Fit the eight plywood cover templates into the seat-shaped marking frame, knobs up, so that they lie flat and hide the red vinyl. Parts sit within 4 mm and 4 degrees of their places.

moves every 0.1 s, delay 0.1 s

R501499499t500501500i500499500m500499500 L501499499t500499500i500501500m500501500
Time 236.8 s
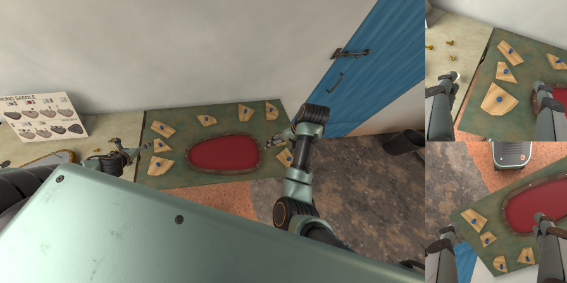C560 R578652329500600500404500528126t500425646i512574647m488574647e557620257 L404665336487573567594488532126t500575645i512426647m488426647e366572256

R501500500501502500500t500509500i500491500m500491500 L502498499500498498500t500491500i500509500m500509500
R501501501502506501500t500512500i500488500m500488500 L503498498500495496500t500488500i500512500m500512500
R501502503504510502500t500511500i500489500m500489500 L505498498501492493500t500489500i500511500m500511500
R500503505505514503500t500508499i500490499m500490499 L506498497501490490500t500491500i500511500m500511500
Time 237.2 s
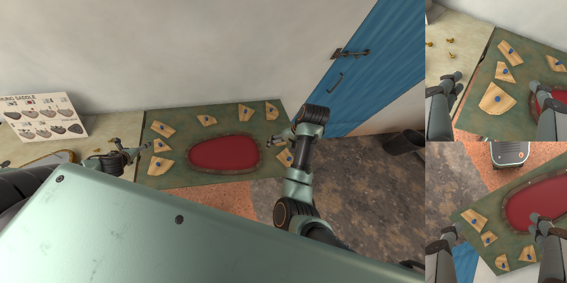C560 R578653330500600502406499533112t500435646i512564647m488564647e557621257 L405665336487574566592484536113t500566646i512436647m488436647e366572256

R499504506506516503500t500507500i500489500m500489500 L507497497501488488500t500493500i500511500m500511500
R498504506505518504500t500506500i500489500m500489500 L508497498500486487500t500494500i500511500m500511500
R498504507505518504500t500506500i500488500m500488500 L509497499500485486500t500494500i500511500m500511500
R499504507505518505500t500507500i500489500m500489500 L509497499501486486500t500494500i500511500m500511500
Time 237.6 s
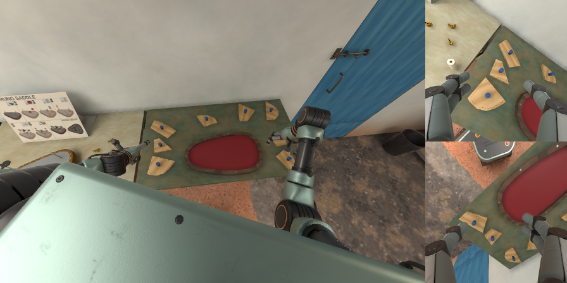C560 R577654333496599510416492554092t500443646i512552647m488552647e558621255 L408665336488575564580469551092t500557646i512448647m488448647e366574255

R500504507505518505500t500508500i500489500m500489500 L509498499501486486500t500493500i500511500m500511500
R500503506505518505500t500508500i500488500m500488500 L509497498501486487500t500492500i500511500m500511500
R499503506505518506500t500508500i500488500m500488500 L509497498500486487500t500491500i500512500m500512500
R499504506505518507500t500509500i500490500m500490500 L509497498500486486500t500491500i500511500m500511500
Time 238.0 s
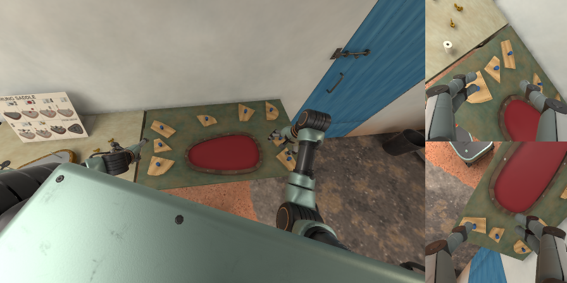C560 R576656337493598518434482573070t500452646i512538647m488538647e559622253 L412664336490577563560454565071t500549646i512461647m488461647e367577254

R499504506504518507500t500509500i500495500m500495500 L508497499500485486500t500491500i500505500m500505500
R499504506503518507500t500509500i500497500m500497500 L509497500500485487500t500491500i500504500m500504500
R499503506503517508500t500507500 L509497499500486487500t500489500
R499503505503517508500t500506499i500493499m500493499 L509497498500486487500t500497499i500505499m500505499
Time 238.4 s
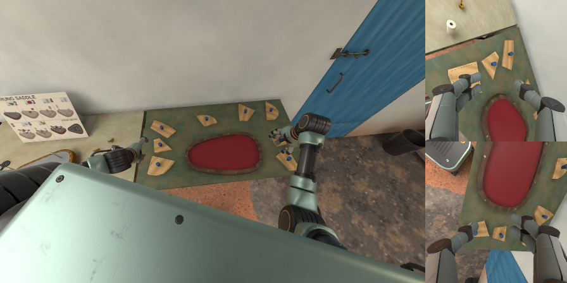C560 R575658340489596525457473586052t500462646i512531647m488531647e560623252 L415663336492579561535445576053t500538646i512468647m488468647e368579253

R499503505503517508500t500504500i500499500m500499500 L509497498499485487500t500490498i500510498m500510498
R499503505502517508500t500505499i500497499m500497499 L510497499499485487500t500497499i500502499m500502499
R499504505502517509500t500511498i500494499m500494499 L509497499499485487500t500491498i500504499m500504499
R499504504502517510500t500502500i500502500m500502500 L509497499499486487500t500501501i500495501m500495501
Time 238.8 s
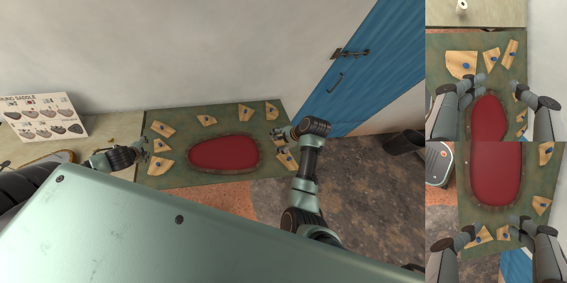C560 R574659343485594531483466592043t500468645i512528646m488528646e562623250 L419663336494581559508442581039t500530645i512475646m488475646e369582252

R500504504501517509500 L509497499499486487500
R499503504501517510500 L510497499499485487500
R499503504501517510500 L509497498499485487500
R499503504501517510500 L509497498498486487500
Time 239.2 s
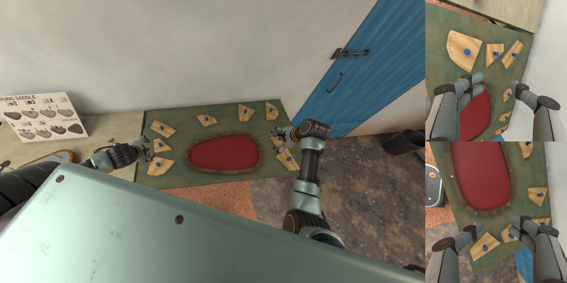C560 R574661345480591537510464593043t500469645i512529646m488529646e563624249 L422662336498583556480444581043t500531646i512471647m488471647e370584252

R499503504500516510500 L509497498498486487500
R499503504500516510500 L510498499498485487500
R499503504500516511500 L510498499498485487500
R499503504500516511500 L510497499498485487500
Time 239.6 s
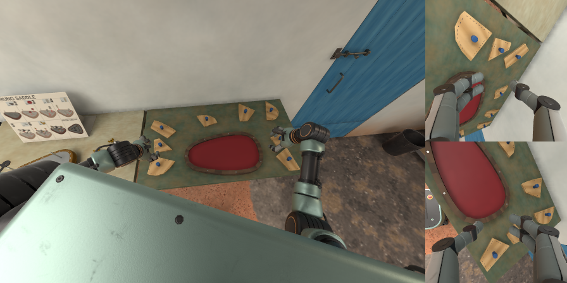C560 R573663348477588542537468587044t500469645i512530646m488530646e564624247 L426662336502584554453453575044t500531646i512470647m488470647e371586252

R499503503500516511500 L509497498497485488500
R499503503499516512500 L509497498497485488500
R499503503499516512500 L510497499497485487500
R499503504499515512500 L510497499497485487500
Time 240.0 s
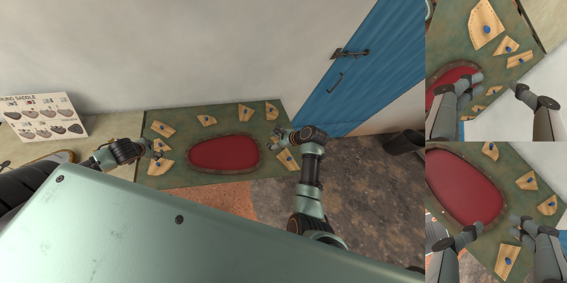C560 R572664350473584547560477576044t500469645i512530646m488530646e565625246 L430661336506586551431466564044t500531646i512470647m488470647e373588251

R499503503499515512500 L510497499497485488500
R500503503498515512500 L509497498496485488500
R499503502498514511500 L509497498496485488500
R499502502499512510500 L510497499496485488500
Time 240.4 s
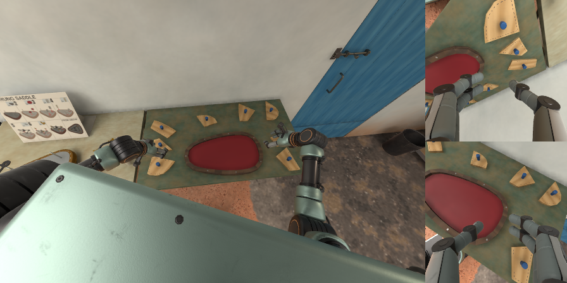C560 R572666352470580551578490561044t500469645i512530646m488530646e567625245 L434660335510587548414483548044t500531646i512470647m488470647e374591251

R499501501499509508500 L510497499496485488500
R500500500499507506500 L510497498495485488500
R500500500 L510497498495485488500
R500500500500502501500 L510497499495485488500
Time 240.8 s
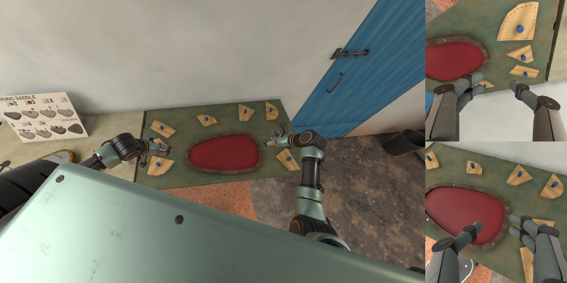C560 R571667353468578554586500551044t500469645i512530646m488530646e567625245 L438659335515588545404501529044t500531646i512470647m488470647e375593252

L509498498495485488500
L509498498494485489500
L510497498494485489500
L510497499494485489500
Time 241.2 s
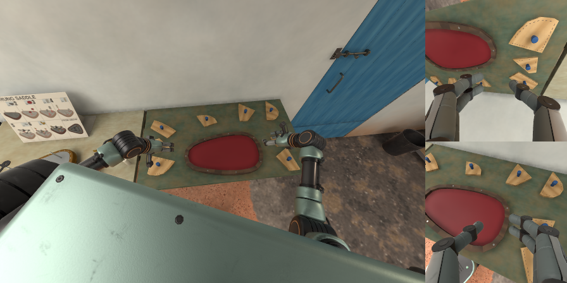C560 R571667353468578554586500550044t500469645i512530646m488530646e567625245 L442659335520588542402519507044t500531646i512470647m488470647e377595252

L509497498495487490500
L507498499496490492500
L504498498497494495500
L501499499499497498500
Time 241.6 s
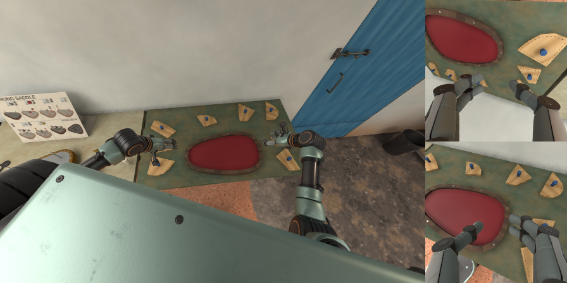C560 R571667353468578554586500550044t500469645i512530646m488530646e567625245 L445658335525588540406531489044t500531646i512470647m488470647e379598252

hold
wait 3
R501499498 L501498498
R501498497 L501498497
hold
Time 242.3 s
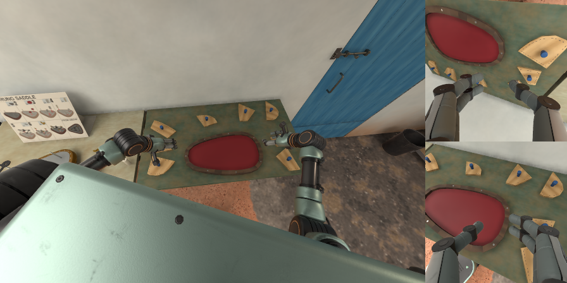C560 R571667353468578554586500550044t500469645i512530646m488530646e567625245 L445658335525588540406532487044t500531646i512470647m488470647e379598252

hold
hold
L500499499
R500503499e501504501 L500503499e500505501
R500511499e501511501 L500510499e500512501
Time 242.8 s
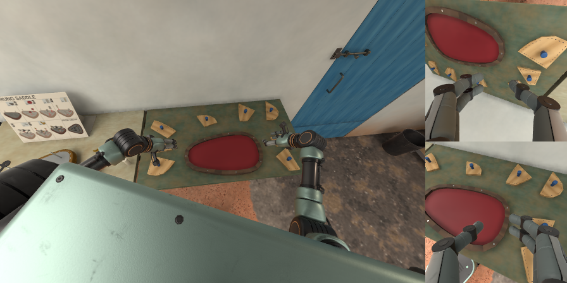C560 R571667352468578554586500550044t500469645i512530646m488530646e567625244 L445658335525588540406532487044t500531646i512470647m488470647e379598252

R500519499e501518501 L500518499e501520500
R501524499e501521501 L500524499e504527497
R501526499e501522501 L500526499e506529496
R500523499e500521500 L501523498e503525498
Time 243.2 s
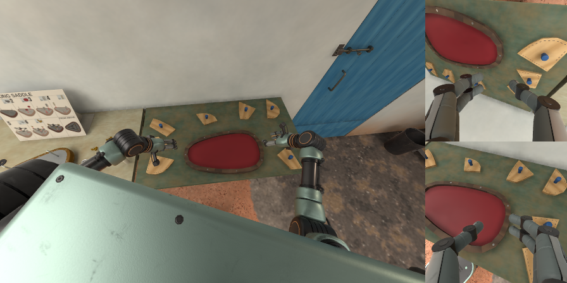C560 R571668352468578554586500550044t500469645i512530646m488530646e567626244 L445659335525588540406532487044t500531646i512470647m488470647e380600251

R500521499e500522500 L501521498e502524499
R500520499e500522500 L500520498e500523501
R501521499e501522500 L500520499e500523501
R501521499e501522501 L500521499e500522501
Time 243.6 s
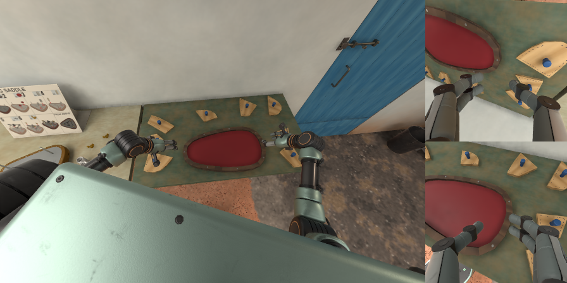C560 R571668353468578554586500550044t500469645i512530646m488530646e567625245 L445660334524588540406532487044t500531646i512470647m488470647e380599251

R500520499e501522501 L501520499e500522501
R500519499e500522500 L500519499e499521502
R500516498e500522500 L500516499e496517504
R500509499e501516501 L500509499e495510505
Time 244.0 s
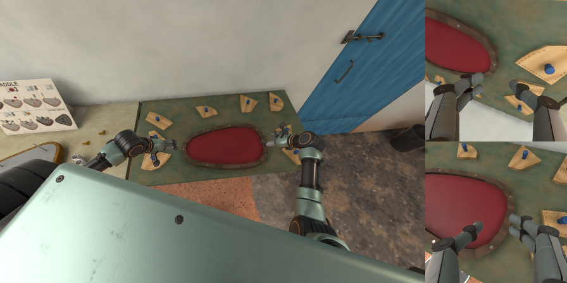C560 R571668353468578554586500550044t500469645i512530646m488530646e567625245 L445659335525588540406532487044t500531646i512470647m488470647e380599251

hold
hold
hold
hold
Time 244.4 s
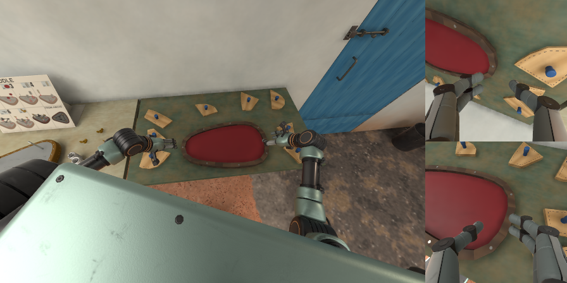C560 R571666353468578554586500551044t500469645i512530646m488530646e567625245 L445658335525588540406532487044t500531646i512470647m488470647e378597252

hold
B503502504
B511507515
B524514530
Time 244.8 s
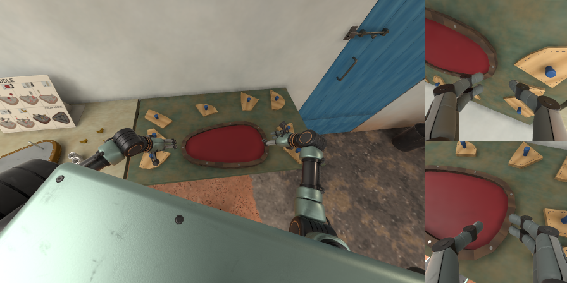C560 R571666353468578554586500551044t500469645i512530646m488530646e567625245 L445658335525588540406532487044t500531646i512470647m488470647e378597253

R499500502 B536521546
B545528558
B551533567
B554535570
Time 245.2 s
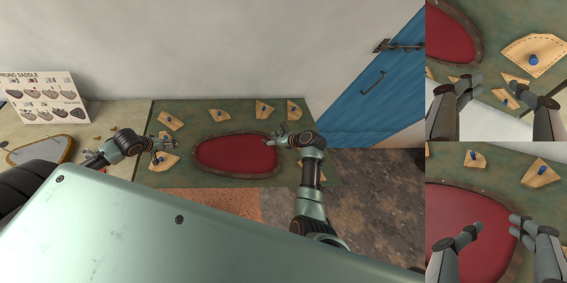C560 R571666353468578554586500550044t500469645i512530646m488530646e564625251 L445658335524588540406532487044t500531646i512470647m488470647e376597253

B553534570
B549531565
B541526555
B532520543
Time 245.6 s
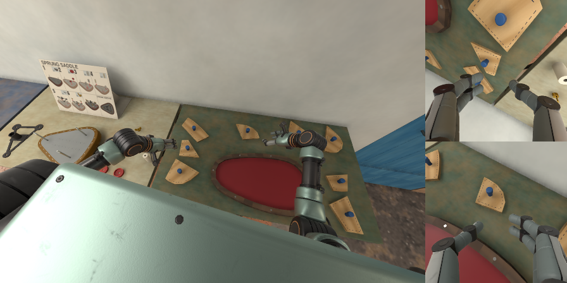C560 R571667352468578554586500551044t500469645i512530646m488530646e567625243 L445658334525588540406532487044t500531646i512470647m488470647e378597251

B520513528
B508505512
hold
hold
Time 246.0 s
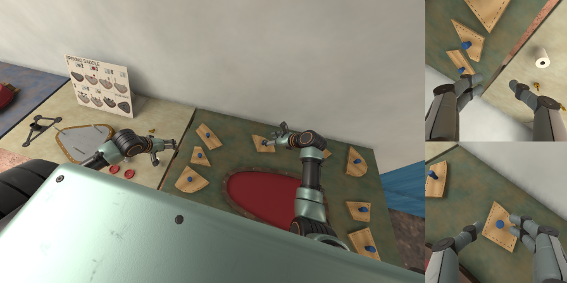C560 R572667351469578554586500550044t500469645i512530646m488530646e568625242 L446658333525588539406532487044t500531646i512470647m488470647e379596250

hold
hold
hold
hold
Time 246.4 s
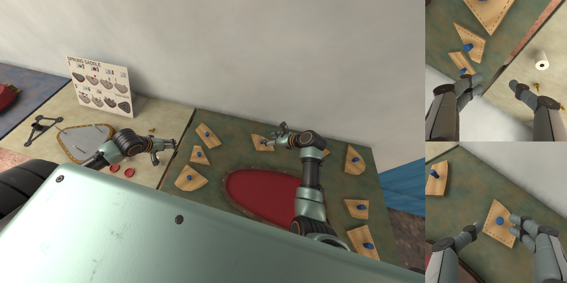C560 R571666353468578554586500550044t500469645i512530646m488530646e566625246 L445658335525588540406532487044t500531646i512470647m488470647e378597253

hold
hold
hold
R501501499
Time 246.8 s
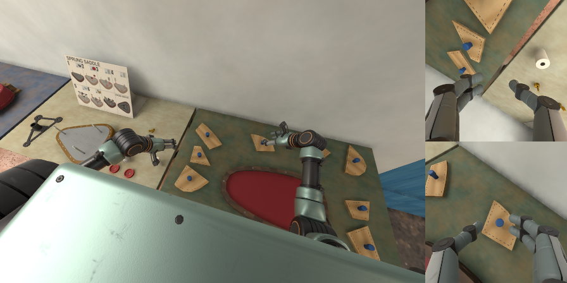C560 R571666352468578554586500550044t500469645i512530646m488530646e567625244 L445658334525588540406532487044t500531646i512470647m488470647e378597252

R501511502501500500500 L503498500498497498500
R502520504501500501500 L505497500497494495500
R502522504501500501500 L506496499496493495500
R502517503 L505497498496494496500
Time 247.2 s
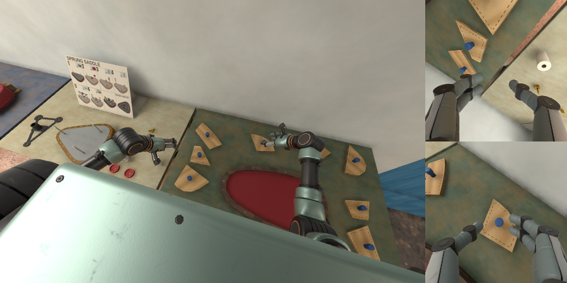C560 R571671353468577555586500551044t500469645i512530646m488530646e567625245 L446657335526588539408535483044t500531646i512470647m488470647e379598253

R501509501501500500500 L504498498498497497500
hold
L500499499
hold
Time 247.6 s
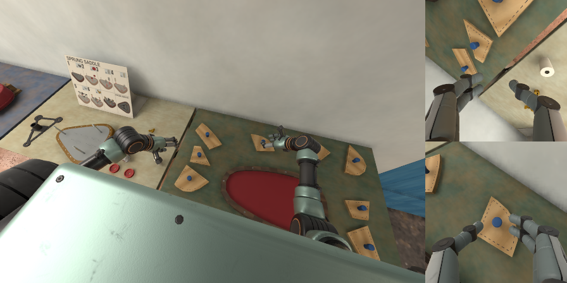C560 R572675355468577556586500551044t500469645i512530646m488530646e567624246 L448657334528589537410538477044t500531646i512470647m488470647e379599253

hold
hold
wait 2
R498507501t500505500i500495500m500495500
R497515503501501501500
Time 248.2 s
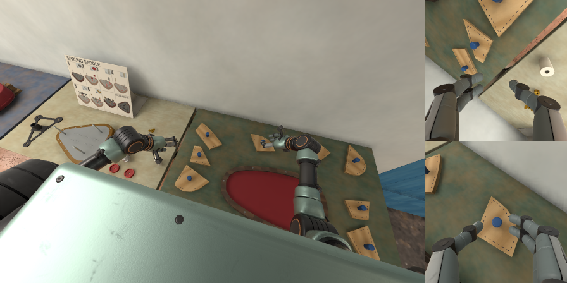C560 R572676355468577556586500551044t500469645i512530646m488530646e567624246 L448657335528589537410538477044t500531646i512470647m488470647e379599253

R496519505t500505500
R497516505500500500500t500505500i500495500m500495500
R498512504t500505500i500495500m500495500
R499508502t500505500
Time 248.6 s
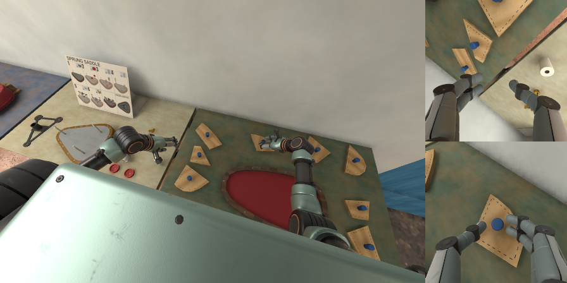C560 R570683357467576556587500550032t500475645i512524646m488524646e567624249 L448657335528589537410538477044t500531646i512470647m488470647e379599253

R499504500t500505500i500495500m500495500
Rt500505500i500495500m500495500
Rt500505500i500495500m500495500
R501499499t500505500i500495500m500495500
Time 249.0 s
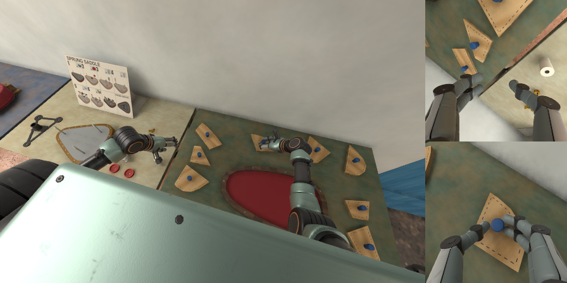C560 R570685357467576556587500550020t500481645i512519647m488518646e567623250 L448657335528589537410538477044t500531646i512470647m488470647e379599253

Rt500505500i500495500m500495500
Rt500501500i500499500m500499500
Rt500507497i500495498m500496498
Rt500513494i500490496m500491496
Rt500518492i500487495m500487495
Rt500516493i500487495
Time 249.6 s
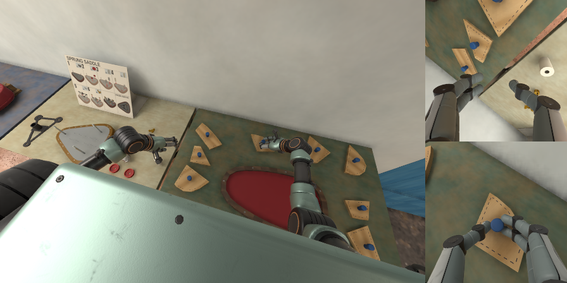C560 R570685357467576556587500550015t500484645i512516647m488516646e567623250 L448657335528589537410538477044t500531646i512470647m488470647e379599253

Rt500516493i500487495
hold
R501498498 L501499498500499500500
R503492492500503500500 L502498498498497498500
R505485484500507500500 L505498498496494496500
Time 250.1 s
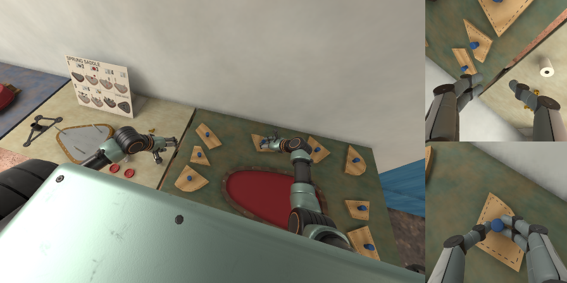C560 R570685357468576556587500550013t500485645i512516646m488515646e567623250 L448657334527589537411538476044t500531646i512470647m488470647e380599253

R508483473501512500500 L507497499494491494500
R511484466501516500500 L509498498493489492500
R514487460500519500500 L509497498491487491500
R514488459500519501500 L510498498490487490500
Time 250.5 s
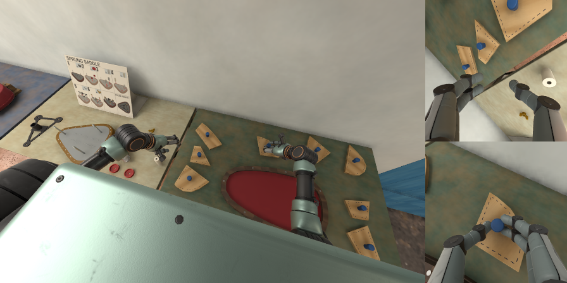C560 R575678344481576562596500530013t500485645i512516646m488515646e563628232 L451656334532589532421544458044t500531646i512470647m488470647e382602254

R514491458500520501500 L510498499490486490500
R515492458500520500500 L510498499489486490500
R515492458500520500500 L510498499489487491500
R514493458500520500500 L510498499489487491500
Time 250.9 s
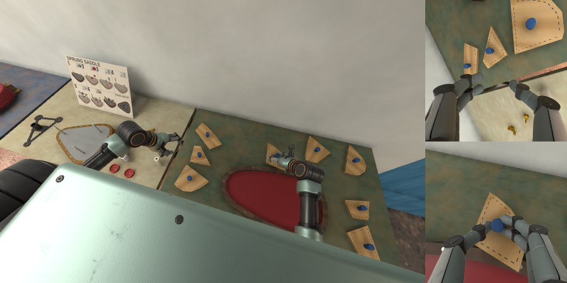C560 R581675329497576565600500505013t500485645i512516646m488515646e561629217 L455656334538589526435546439044t500531646i512470647m488470647e384604255

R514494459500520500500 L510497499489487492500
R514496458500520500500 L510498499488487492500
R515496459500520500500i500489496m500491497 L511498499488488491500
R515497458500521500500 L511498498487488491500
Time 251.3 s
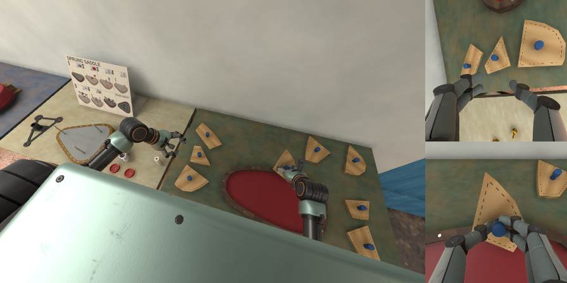C560 R587673312515576563597500477007t500489644i512513645m488512645e559627201 L459655334544588519453541421044t500531646i512470647m488470647e388608257

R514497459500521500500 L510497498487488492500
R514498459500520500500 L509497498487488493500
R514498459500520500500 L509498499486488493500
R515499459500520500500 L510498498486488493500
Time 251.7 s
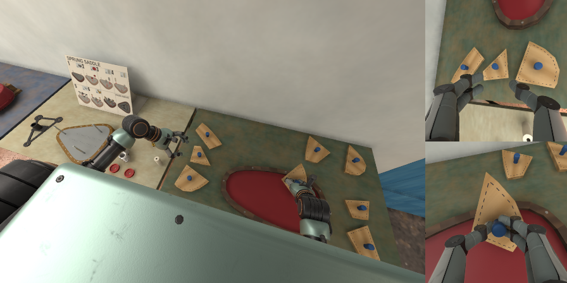C560 R593671296532576556587501450006t500489644i512512645m488512646e556622187 L464655333552585511472529408044t500531646i512470647m488470647e391611259

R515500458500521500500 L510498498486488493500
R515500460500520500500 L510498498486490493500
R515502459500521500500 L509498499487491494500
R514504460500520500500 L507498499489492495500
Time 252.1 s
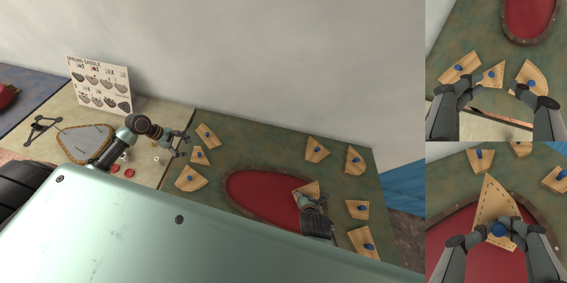C560 R600672279546576545569501428006t500489644i512512645m488513646e556616176 L468654333559581503490511401044t500531646i512470647m488470647e395613261

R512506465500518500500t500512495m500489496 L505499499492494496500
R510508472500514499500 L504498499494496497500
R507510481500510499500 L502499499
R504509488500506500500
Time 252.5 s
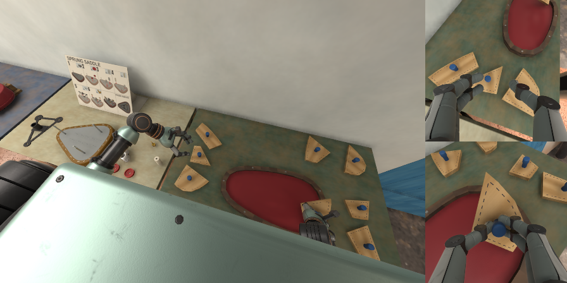C560 R605675265556576533549501413006t500488644i512512645m488512645e557611170 L470654333563578499498500400044t500531646i512470647m488470647e397615263

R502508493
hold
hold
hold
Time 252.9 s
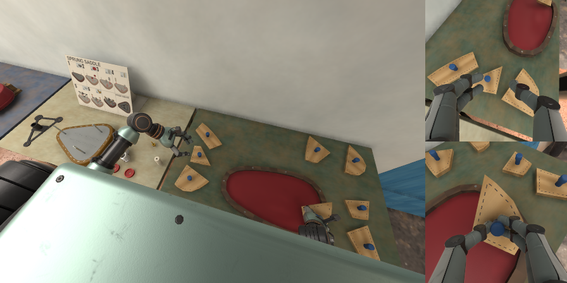C560 R606676263557576531547500412007t500487645i512511646m488512644e558611169 L470654333563578499498500400044t500531646i512470647m488470647e398615263

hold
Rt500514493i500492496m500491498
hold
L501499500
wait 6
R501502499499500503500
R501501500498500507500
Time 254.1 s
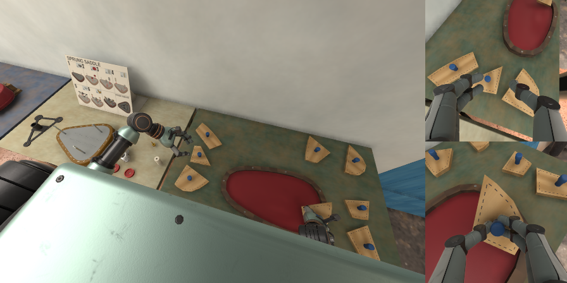C560 R605676263557577530547500412007t500487645i512511646m488512644e558611170 L470654333563578499498500400044t500531646i512470647m488470647e398615263

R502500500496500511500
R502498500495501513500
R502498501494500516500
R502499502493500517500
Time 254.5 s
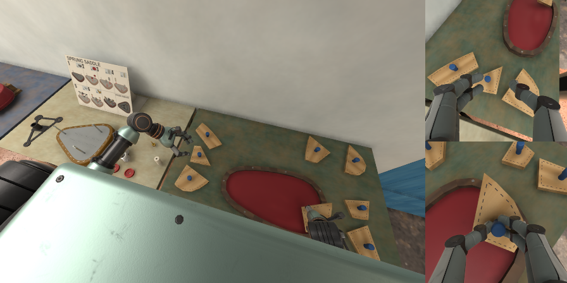C560 R606676263546585525546501411007t500488644i512511646m488512646e571611171 L470654333563578499498500400044t500531646i512470647m488470647e397615263

R502500502492500518500
R502502502492500518500
R502504501492500517500
R502505501493501515500
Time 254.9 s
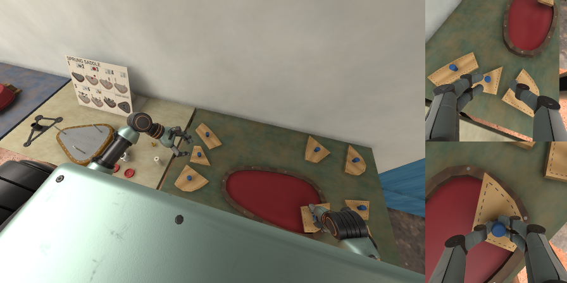C560 R606677263523596515545503411007t500488644i512512646m488512646e593605176 L470654333563578499498500400044t500531646i512470647m488470647e397615263

R502504501495501513500
R501503501496500510500
hold
hold
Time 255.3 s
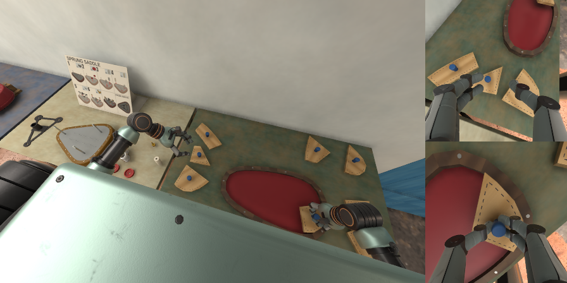C560 R606679264505600507544504410007t500488644i512512646m488512646e603602182 L470654333563578499498500400044t500531646i512470647m488470647e397615263

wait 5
R499499499
hold
hold
hold
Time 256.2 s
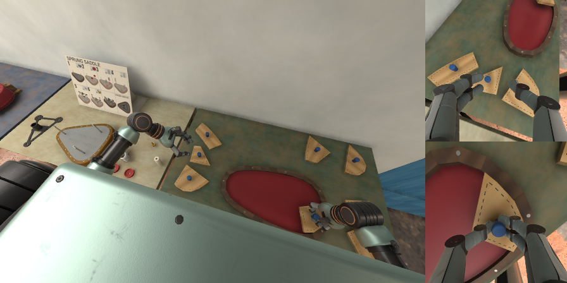C560 R606679264504600507544504410007t500488644i512512646m488512646e603603183 L470654333563578499498500400044t500531646i512470647m488470647e397615263

Ri500490495m500490496
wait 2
R500501500496500502500
R500503501492499503500
R499505501493499503500
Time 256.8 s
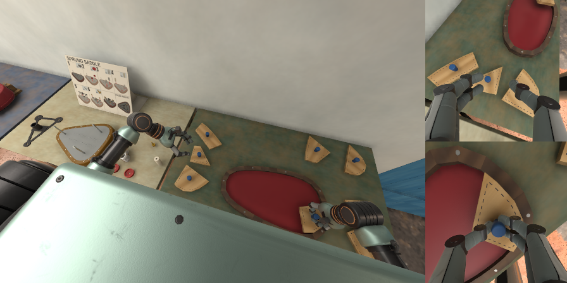C560 R606679264503600503544502410007t500488644i512511645m488512646e601606186 L470654333563578499498500400044t500531646i512470647m488470647e397615263

R499505500
R500506499
R500506499
R500506499
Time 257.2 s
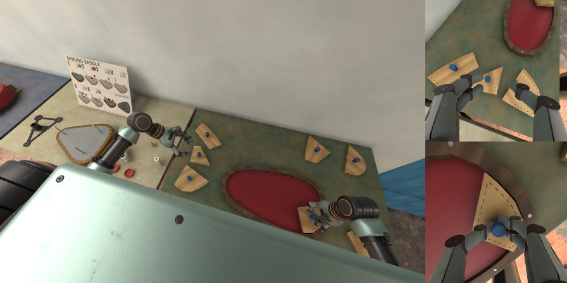C560 R606682264501600499545498411007t500488644i512511645m488512646e599609187 L470654333563578499498500400044t500531646i512470647m488470647e397615263

R500505499
R501504498
R501503498
hold
